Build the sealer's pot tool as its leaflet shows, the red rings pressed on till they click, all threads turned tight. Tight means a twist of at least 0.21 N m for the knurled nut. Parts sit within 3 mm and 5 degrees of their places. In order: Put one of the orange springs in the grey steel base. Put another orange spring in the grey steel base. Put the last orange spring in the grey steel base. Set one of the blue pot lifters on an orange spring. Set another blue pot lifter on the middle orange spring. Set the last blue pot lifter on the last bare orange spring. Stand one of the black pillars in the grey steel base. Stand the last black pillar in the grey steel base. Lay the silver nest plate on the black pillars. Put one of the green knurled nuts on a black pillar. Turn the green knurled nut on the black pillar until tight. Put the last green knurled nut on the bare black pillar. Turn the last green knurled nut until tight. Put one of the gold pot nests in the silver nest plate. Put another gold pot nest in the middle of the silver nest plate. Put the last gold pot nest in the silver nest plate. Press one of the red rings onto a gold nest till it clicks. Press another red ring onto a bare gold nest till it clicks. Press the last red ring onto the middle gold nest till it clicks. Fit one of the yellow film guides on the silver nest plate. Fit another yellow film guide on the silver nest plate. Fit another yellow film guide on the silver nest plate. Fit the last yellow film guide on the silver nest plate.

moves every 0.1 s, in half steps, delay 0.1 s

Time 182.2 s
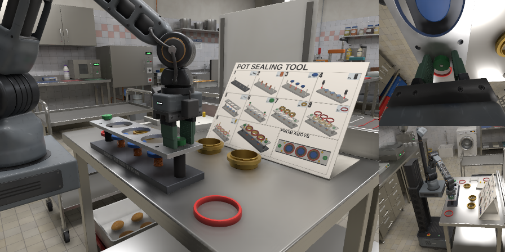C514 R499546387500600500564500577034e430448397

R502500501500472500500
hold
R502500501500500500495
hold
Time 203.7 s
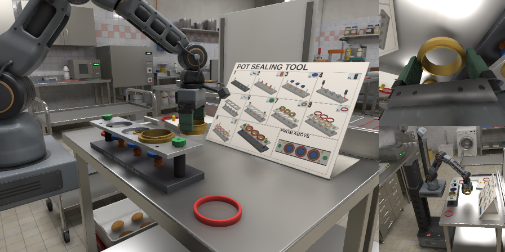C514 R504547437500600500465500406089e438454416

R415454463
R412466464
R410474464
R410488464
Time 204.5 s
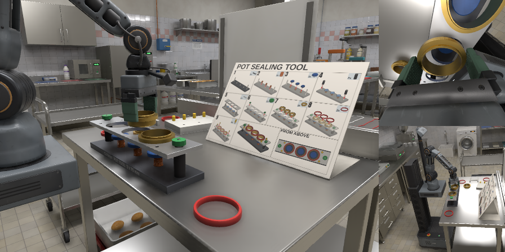C514 R470538422500600500465500406089e404440405

R488502495
hold
hold
R500500500
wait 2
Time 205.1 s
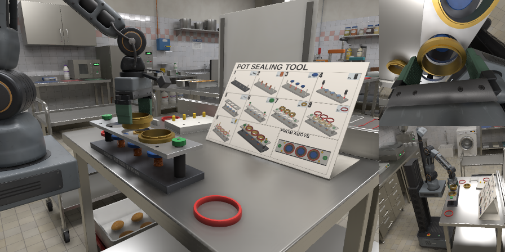C514 R468539421500600500465500406089e402440404

R498502499
R496506499
R497508500
R500510500
R500510500
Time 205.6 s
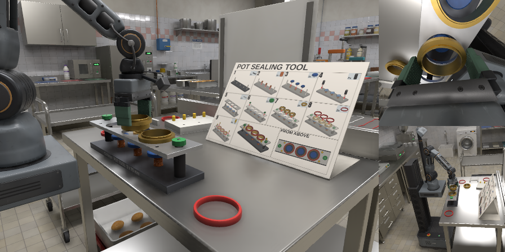C514 R467541421500600500465500406089e402440404

R500510500
R500510500
R500510500
R500510500
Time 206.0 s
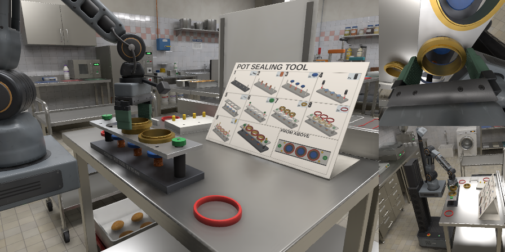C514 R467543421500600500465500406089e404440405

R500510500
R500500500
hold
hold
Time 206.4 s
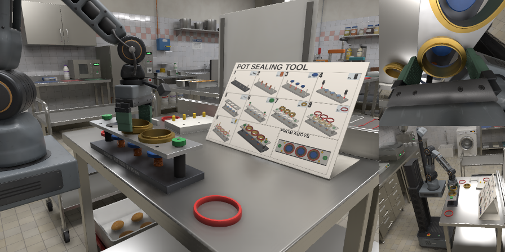C514 R467544421500600500465500406089e404440405

hold
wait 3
R499498502501500498500
R499498502500500494500
R499496502498500490500
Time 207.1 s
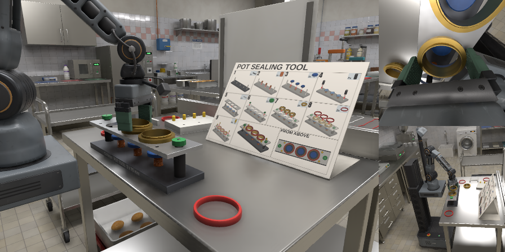C514 R467544421501600500465500406089e403440405

R499496502495500488500
R499496502496500489500
R500498500498500490500
R500500500498500493500
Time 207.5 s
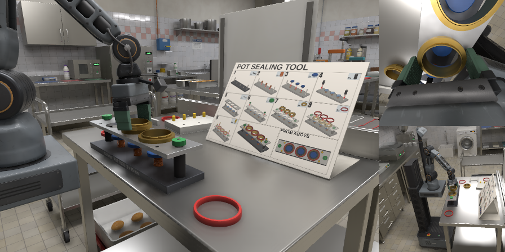C514 R467543421508600497465500406089e401440404

R500504500
R500508500
R500500500
hold
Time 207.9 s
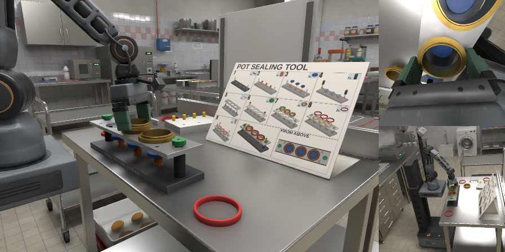C514 R467544421512599496465501406089e400439404

hold
hold
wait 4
R500502500
R500504500
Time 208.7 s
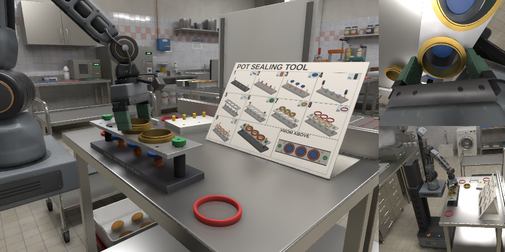C514 R467543421511599496465501406089e400439404

R500506500
hold
hold
R497502500
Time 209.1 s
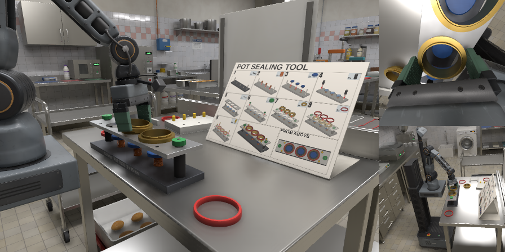C514 R467544421511599496465501406089e400439404

R499504502
hold
R500502500
R497502500
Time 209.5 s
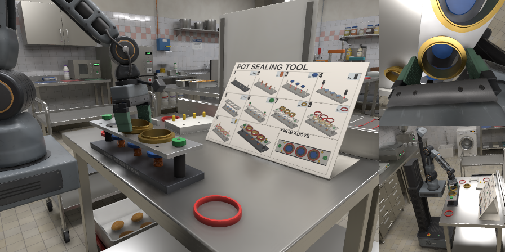C514 R468544421511599496465501406089e400440404

hold
R498504499
hold
R498506499500502500500
R498506499
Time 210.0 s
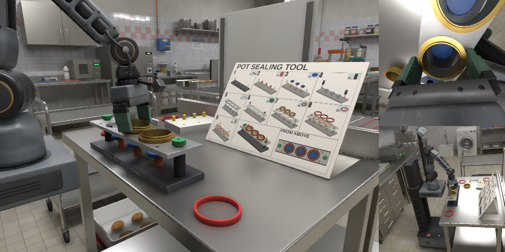C514 R468544421512599497465501406089e401440404

hold
R500506500
R500504500500500503490
hold
hold
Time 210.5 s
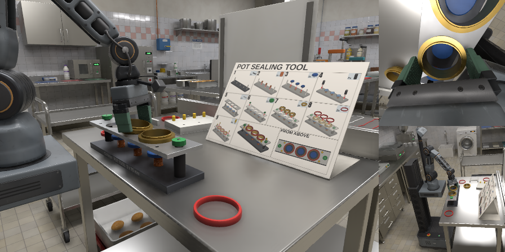C514 R468544421511599497465501407089e401440404

hold
R500502500500500500500
hold
R500504500
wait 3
R502502501
R503502500
R501504498
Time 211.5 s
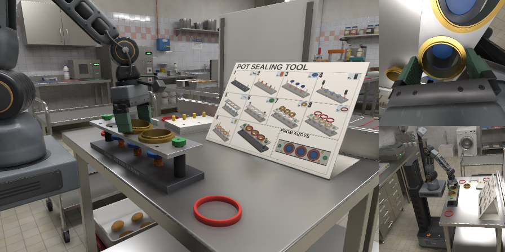C514 R468544421511599497465501406089e401440404

R500504497
R498502499
R500500500
R502502501500498500500
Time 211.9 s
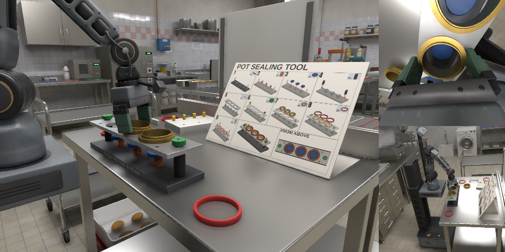C514 R468545421511599497465501406089e401440404

hold
R500504500
hold
R500504500
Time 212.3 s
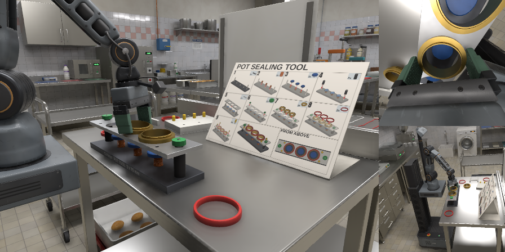C514 R468545421512599497465501406089e401440404

R502504501
R500504500
R500504500
hold
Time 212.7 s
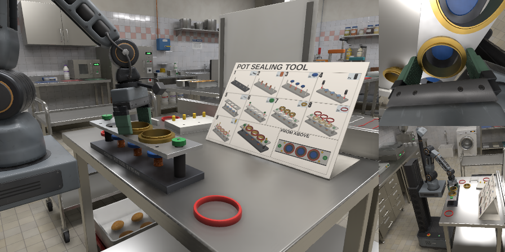C514 R468546421511599497465501406089e402440405

R502504501
R502504501
R500506500
hold
R500504500500500500500
R500504500499500502500
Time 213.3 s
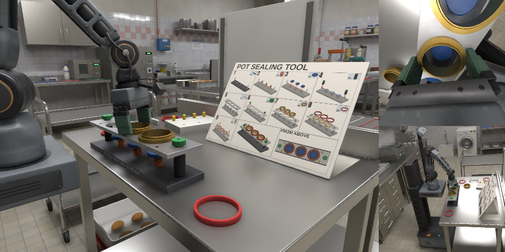C514 R468546421511599497465501406089e402440405

hold
R500502500500500503500
R500500500500500500500
hold
hold
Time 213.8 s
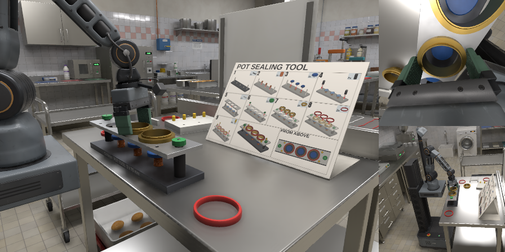C514 R467546421511599497465501406089e402440405

hold
hold
R500500500500500500510
hold
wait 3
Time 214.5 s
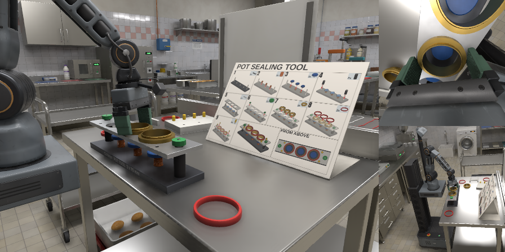C514 R467546421511599497465501406094e402440405

hold
R500494500
R500488500
R500480500
R500472503
R499466513
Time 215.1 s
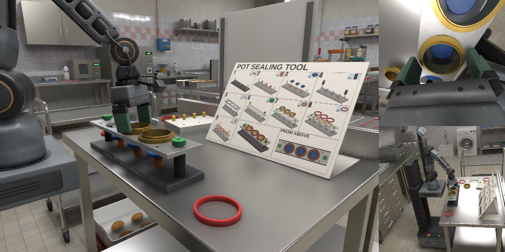C514 R467543421511599497466501406094e399439404

R498466527499498502500
R495482554500494503500
R494500580502492504500
R493510600502492507500
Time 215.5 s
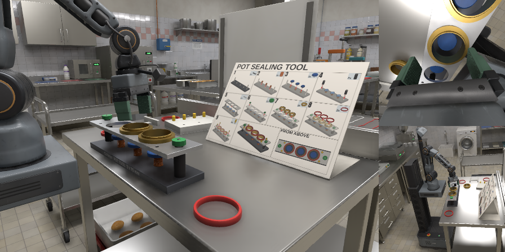C514 R467538429510599497468500405094e399439405

R492510613502492507500
R491512617502490507500
R490514616503490505500
R490520613503490505500
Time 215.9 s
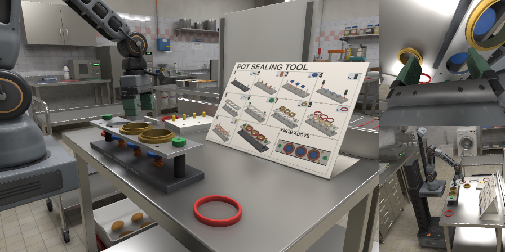C514 R465540453505600498474499403094e408441413

R492530607503492505500
R494552593503492505500
R494568574503494505500
R495564554502496504500
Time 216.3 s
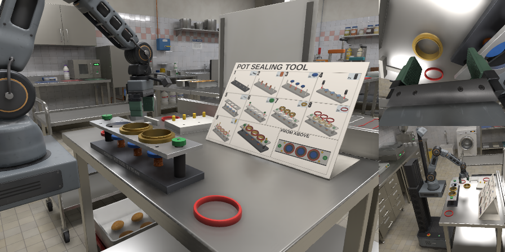C514 R463546471502600499480499402094e415445423

R497550540
R497530521502498501500
R499514510
hold
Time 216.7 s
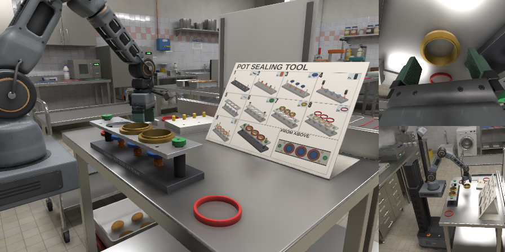C514 R462557480500600499482499402094e421450433

hold
hold
R500508500
R502516501
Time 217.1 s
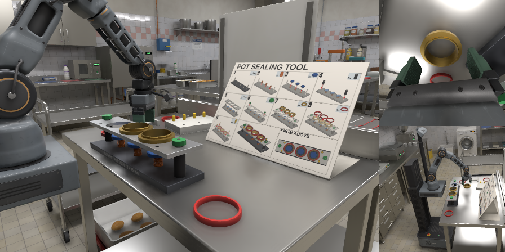C514 R462558481500600500482500402094e421451433

R502524501
R502528501
R500528500
R500522500
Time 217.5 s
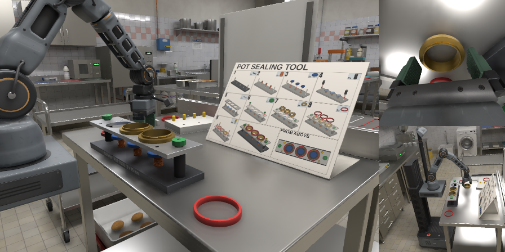C514 R462563481500600500482500402094e423452435

R500512500
hold
R500500500
R500500500500500500487
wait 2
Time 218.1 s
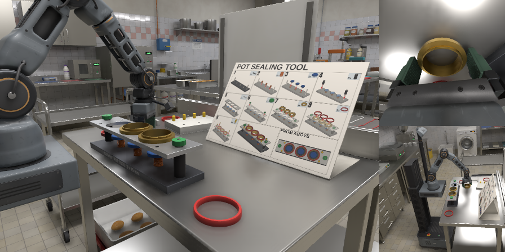C514 R462565481500600500482500402094e424454437

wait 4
R500498500500500500490
hold
hold
R500500500
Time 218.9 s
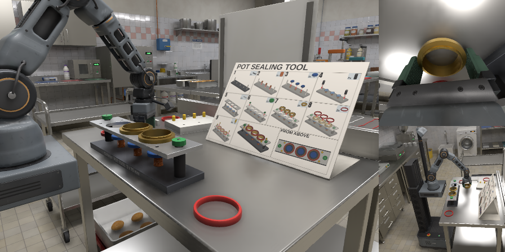C514 R462565481500600500482500402088e424454437

R500498500
R500490500
R500478497
R498458493
R496440483
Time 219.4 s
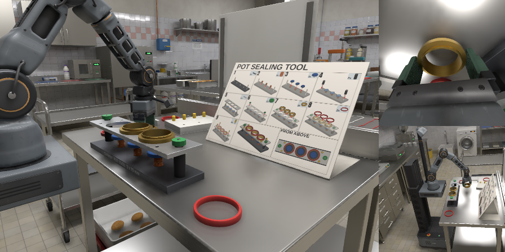C514 R462562481500600500482500402088e423453436

R491422468
R487414454
R485422444
R481440436
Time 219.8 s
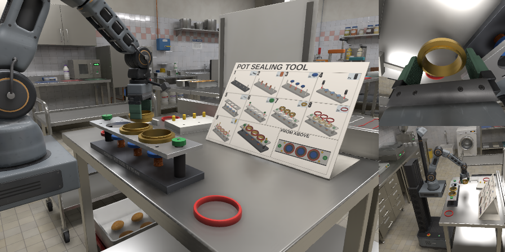C514 R460544472500600500482500402088e413444422

R477464422
R473482405
R472494399
R472500404
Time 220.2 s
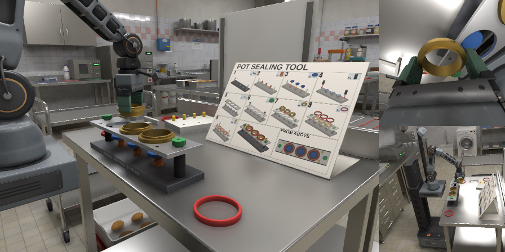C514 R455539453500600500482500402088e402440409

R477504422
R485504444
R491502468
R495500485
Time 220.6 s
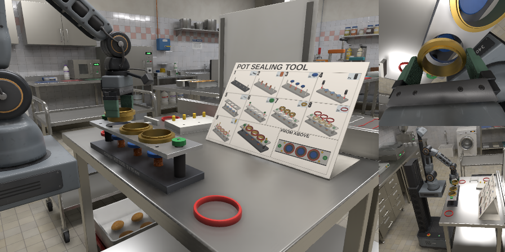C514 R451539441500600500482500402088e395439403

hold
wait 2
R500500500
R501504498
R500508497
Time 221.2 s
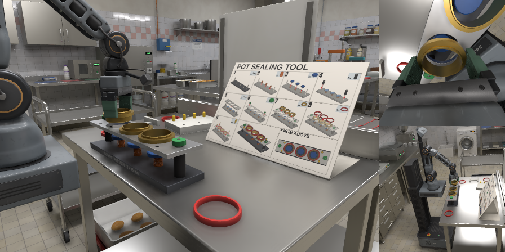C514 R451539440500600499482499402088e394439403

R498510499
R500510500
R502510501
R500510500
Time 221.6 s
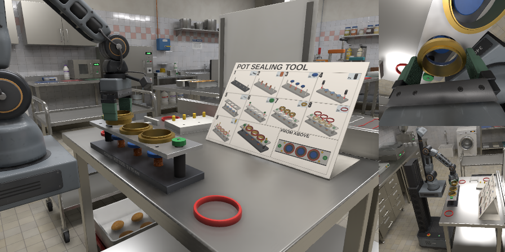C514 R451541440500600499482499402088e395439403

R500510500
R500512500
R500512500
R500510500
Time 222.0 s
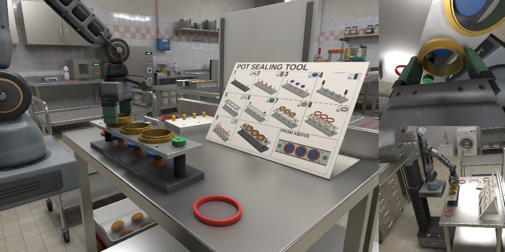C514 R451544440500600499482499402088e397439404

R500510500
R500510500
R500508500
R500504500500500500510
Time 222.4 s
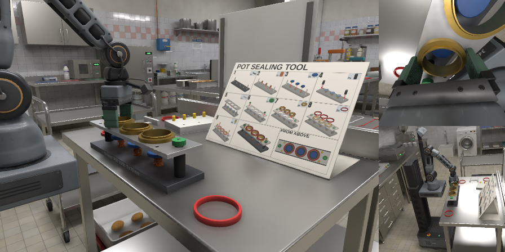C514 R451546440500600499482499402088e399439405

hold
hold
hold
R500500500
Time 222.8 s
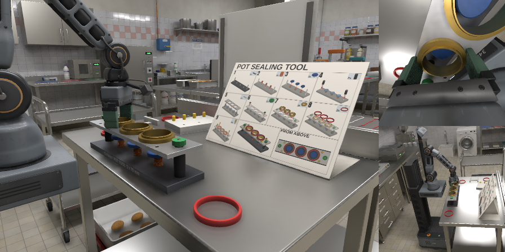C514 R451547440500600500482500402094e399439405

hold
hold
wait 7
R500494500
R500488500
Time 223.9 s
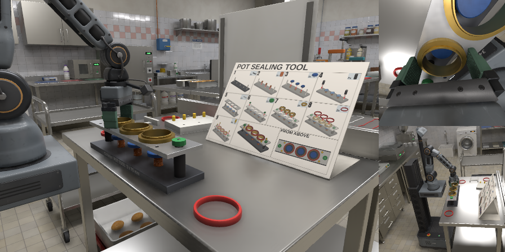C514 R451546440500600499482499402094e399439405

R500480500
R499472502
R496466510500498500500
R492468522500496500500
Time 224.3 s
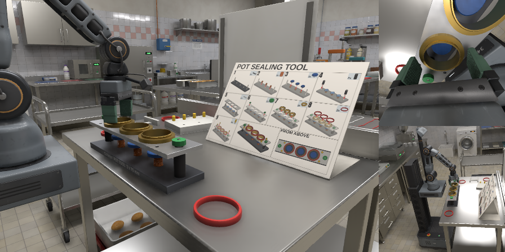C514 R451542440500600499482499402094e396439404

R485482542500492500500
R475498563500488500500
R466504582500486500500
R461504591500484500500
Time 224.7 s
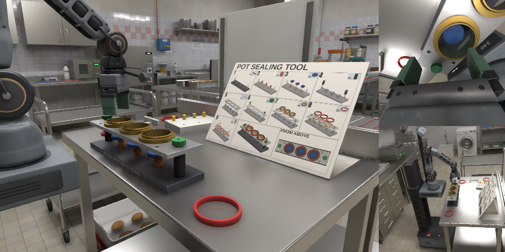C514 R445539453500600499490499401094e397439405

R460502595502482501500
R461504596502482501500
R461512596502482501500
R460522595502484501500
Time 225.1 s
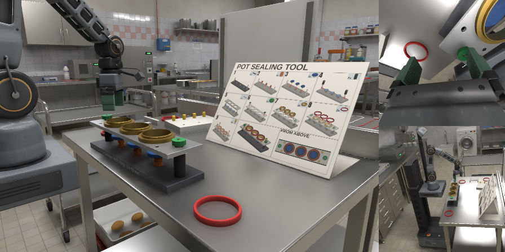C514 R437540472500600499503499400094e401440414

R464540588503484500500
R467556580503486500500
R472568569500488500500
R477572557500490500500
